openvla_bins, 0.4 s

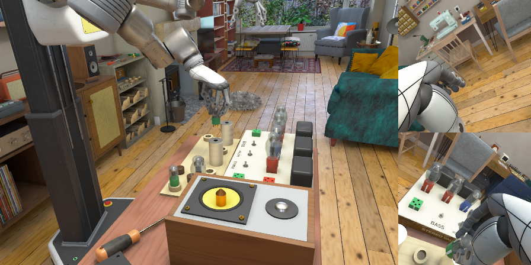R 54 -68 934, 5 92 40, 86 17 -48, 16, tips 16 32 134, 25 64 135, 7 66 136, -11 47 60. L 192 -436 1193, 5 91 40, -99 1 10, 104, tips 9 10 133, 25 -112 135, 7 -113 135, -11 -113 131. Camera 488, -5 -91 -40

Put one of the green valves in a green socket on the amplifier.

139 146 70 125 73 104 3 128 128 128 128 128 128 128 128 128 128 128 128 128 128 127 128 128 128 255 128 128 128 128 128 128 128 128 128 128 128 128
